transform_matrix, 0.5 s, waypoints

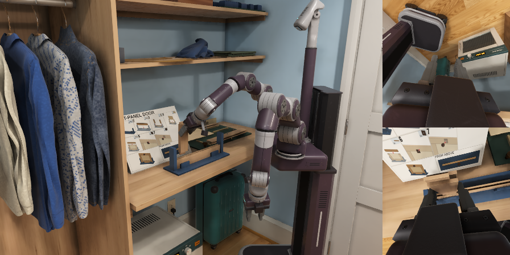R 541 37 1077, 48 -52 -71, -73 -68 0, 49. L 249 383 816, -3 -33 -94, 99 8 -6, 40. Base. Camera 495 1471 1514, 1 -96 -28, -100 -1 -1
right matrix: 0.481 -0.735 0.478 0.541 -0.522 -0.678 -0.517 0.037 0.704 -0.001 -0.710 1.077; gripper: 0.049
left matrix: -0.097 0.995 -0.025 0.249 0.941 0.083 -0.329 0.383 -0.325 -0.056 -0.944 0.816; gripper: 0.040
base: 0.000 0.000 0.000

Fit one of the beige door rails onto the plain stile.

right matrix: 0.506 -0.707 0.493 0.547 -0.508 -0.707 -0.492 0.045 0.697 -0.001 -0.717 1.075; gripper: 0.039
left matrix: -0.097 0.995 -0.025 0.249 0.940 0.083 -0.330 0.382 -0.326 -0.056 -0.944 0.817
base: 0.000 0.000 0.001
